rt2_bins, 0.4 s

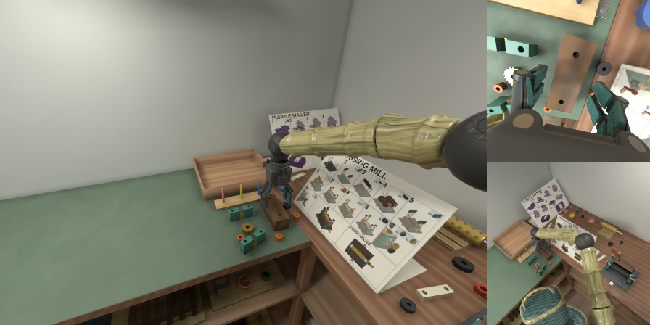R 741 302 87, 0 0 -100, 74 -67 0, 81. Base. Camera 126 50 598, 74 48 -47, 55 -84 0

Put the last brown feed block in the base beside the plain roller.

0 127 128 109 128 128 130 70 128 128 128
